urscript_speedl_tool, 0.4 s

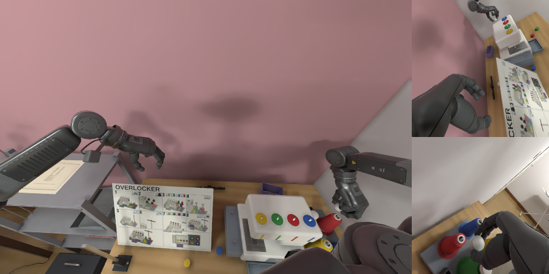R 539 568 241, 0 100 -1, 29 -1 -96, 24, tips 15 25 124, 24 65 125, 6 64 125, -10 43 56, -22 42 51. L -202 399 311, -2 100 -1, -95 -2 -33, 39, tips 15 -20 125, 23 -75 126, 6 -74 125, -10 -40 66, -22 -39 60. Base. Camera 778, 0 64 77, 100 0 0

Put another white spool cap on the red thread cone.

speedl(in_tool([0.046, 0.033, 0.089, 0.00, -0.01, 0.16]), a=5) # right
rq_move(229) # right
set_thumb([0.000, 0.000, 0.000]) # right
set_index([0.000, 0.000, 0.000]) # right
set_middle([0.000, 0.000, 0.000]) # right
set_ring([0.000, 0.000, 0.000]) # right
set_little([0.000, 0.000, 0.000]) # right
speedl(in_tool([0.000, 0.000, 0.000, 0.00, 0.00, 0.00]), a=5) # left
rq_move(150) # left
set_thumb([0.000, 0.000, 0.000]) # left
set_index([0.000, 0.000, 0.000]) # left
set_middle([0.000, 0.000, 0.000]) # left
set_ring([0.000, 0.000, 0.000]) # left
set_little([0.000, 0.000, 0.000]) # left
set_base([0.000, 0.000, 0.000])
